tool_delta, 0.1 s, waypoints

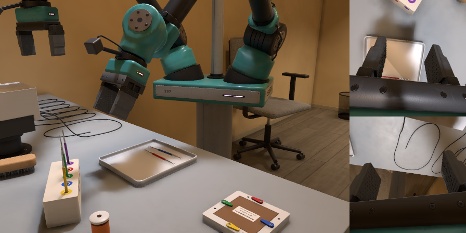R -339 40 755, 0 100 0, -91 0 41, 94. L -138 153 586, -40 85 -35, -66 0 75, 60. Camera 293, -1 28 96, 100 2 0

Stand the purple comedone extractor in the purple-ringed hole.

R500500500 L497500477499499500534
